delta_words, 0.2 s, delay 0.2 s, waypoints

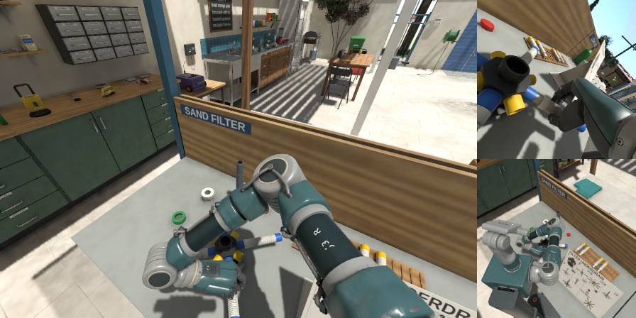R -21 606 203, 27 96 -8, 96 -25 14, 22, tips 14 28 124, 23 64 126, 6 65 125, -10 43 56, -22 41 51. Base. Camera 683, 0 61 79, 100 0 0

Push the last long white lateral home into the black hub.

R right 2 down 6 away 18 tipaway 6 ccw 5 tipleft 2 close 14t504529489i498483494m499487495r500499500l501499501 B500500500
